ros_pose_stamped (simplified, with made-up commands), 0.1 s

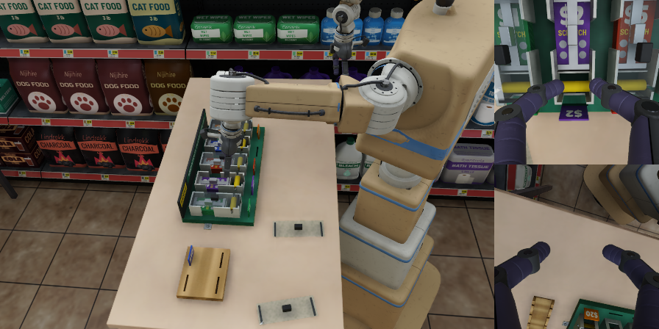R 325 -189 177, -1 0 -100, -70 71 1, 54, tips 0 -36 146, 0 35 146. L 426 312 113, 13 7 -99, 52 -85 1, 25, tips 0 21 146, 0 -20 147. Base. Camera -189 956 1051, 44 -53 -72, -80 -59 -6
right_pose: {position: {x: 0.3252, y: -0.1893, z: 0.1768}, orientation: {x: 0.381, y: -0.924, z: -0.003, w: 0.002}}
right_gripper: {position: 0.0539}
right_thumb: {thumb_x: 0.0000, thumb_y: -0.0356, thumb_z: 0.1458}
right_index: {index_x: 0.0000, index_y: 0.0349, index_z: 0.1464}
left_pose: {position: {x: 0.4265, y: 0.3120, z: 0.1134}, orientation: {x: -0.960, y: -0.271, z: -0.072, w: 0.017}}
left_gripper: {position: 0.0252}
left_thumb: {thumb_x: 0.0000, thumb_y: 0.0213, thumb_z: 0.1457}
left_index: {index_x: 0.0000, index_y: -0.0205, index_z: 0.1465}
base: {forward: 0.0000, left: 0.0000, turn_left: 0.000}

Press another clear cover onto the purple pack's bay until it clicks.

right_pose: {position: {x: 0.3253, y: -0.1886, z: 0.1770}, orientation: {x: 0.381, y: -0.924, z: -0.002, w: 0.001}}
right_gripper: {position: 0.0541}
right_thumb: {thumb_x: 0.0000, thumb_y: -0.0351, thumb_z: 0.1458}
right_index: {index_x: 0.0000, index_y: 0.0357, index_z: 0.1464}
left_pose: {position: {x: 0.3696, y: 0.3575, z: 0.1094}, orientation: {x: -0.956, y: -0.289, z: -0.048, w: 0.010}}
left_gripper: {position: 0.0256}
left_thumb: {thumb_x: 0.0000, thumb_y: 0.0214, thumb_z: 0.1452}
left_index: {index_x: 0.0000, index_y: -0.0209, index_z: 0.1462}
